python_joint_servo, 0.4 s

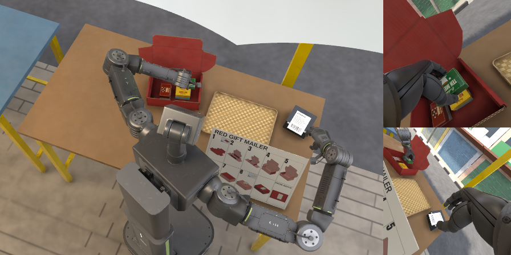R joints 67 70 -47 99 111 -66 -31, 522 -282 1152, 15 21 -97, 55 79 25, 37, tips 12 14 104, 18 64 106, 3 64 105, -11 63 102, -23 66 92. L joints 91 72 -115 121 37 -70 105, 476 343 932, 5 -5 -100, -79 -62 0, 47, tips 13 -12 105, 18 -71 105, 3 -71 105, -11 -71 102, -23 -70 92. Torso joints 768. Base. Camera -316 -361 2533, 35 29 -89, 70 -71 4
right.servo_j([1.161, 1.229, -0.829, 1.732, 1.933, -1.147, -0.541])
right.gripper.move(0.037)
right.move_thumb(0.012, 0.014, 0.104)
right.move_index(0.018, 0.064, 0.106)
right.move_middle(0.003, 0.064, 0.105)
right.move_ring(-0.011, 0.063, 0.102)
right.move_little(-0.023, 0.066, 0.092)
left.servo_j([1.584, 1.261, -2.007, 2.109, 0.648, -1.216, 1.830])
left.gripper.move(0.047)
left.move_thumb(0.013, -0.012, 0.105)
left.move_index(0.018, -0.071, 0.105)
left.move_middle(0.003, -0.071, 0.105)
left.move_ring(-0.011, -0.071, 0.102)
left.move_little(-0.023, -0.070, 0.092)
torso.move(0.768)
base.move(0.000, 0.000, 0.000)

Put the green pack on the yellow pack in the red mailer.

right.servo_j([1.162, 1.227, -0.830, 1.731, 1.931, -1.147, -0.540])
right.move_thumb(0.013, 0.015, 0.104)
right.move_middle(0.003, 0.065, 0.105)
left.servo_j([1.432, 1.229, -2.038, 1.996, 0.508, -1.107, 1.936])
left.gripper.move(0.032)
left.move_thumb(0.012, -0.033, 0.101)
left.move_index(0.018, -0.059, 0.104)
left.move_middle(0.003, -0.065, 0.104)
left.move_ring(-0.010, -0.067, 0.102)
left.move_little(-0.023, -0.069, 0.092)
